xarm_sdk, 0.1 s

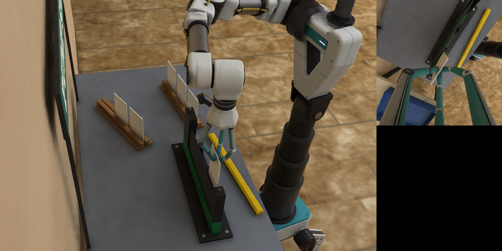R 497 200 277, 0 0 -100, -99 17 0, 0, tips 0 -7 199, 4 4 199, -4 4 199. Base. Camera 956 919 1174, -33 -66 -68, -91 40 5
arm.set_servo_cartesian([497.2, 199.7, 277.2, -180.0, -0.2, -99.6])
arm.set_gripper_position(0)
arm.move_thumb(0.0, -6.8, 199.3)
arm.move_index(4.1, 3.8, 199.1)
arm.move_middle(-4.1, 3.6, 199.2)
base.move(0.0, 0.0, 0.0)

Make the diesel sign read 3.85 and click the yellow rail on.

arm.set_servo_cartesian([497.4, 199.7, 244.9, -180.0, -0.2, -99.6])
arm.set_gripper_position(81)
arm.move_thumb(-1.0, 10.1, 192.4)
arm.move_index(-14.5, -8.8, 189.6)
arm.move_middle(13.0, -9.4, 190.2)
base.move(0.0, -0.1, 0.0)
